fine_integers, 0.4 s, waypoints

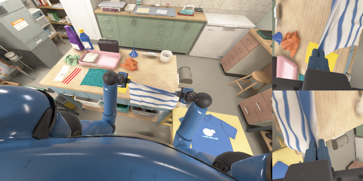R 480 -207 233, 59 20 -78, 80 0 60, 7. L 491 158 269, 59 -20 -78, -80 0 -61, 2. Base. Camera 98 15 798, 52 11 -85, 21 -98 0
48028,-20739,23275,18436,19709,8313,742,49070,15781,26852,-18414,19720,-8342,174,0,0,0

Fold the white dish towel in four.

48026,-20748,23281,18436,19712,8311,617,49065,15775,26862,-18409,19729,-8333,0,6360,1,-13
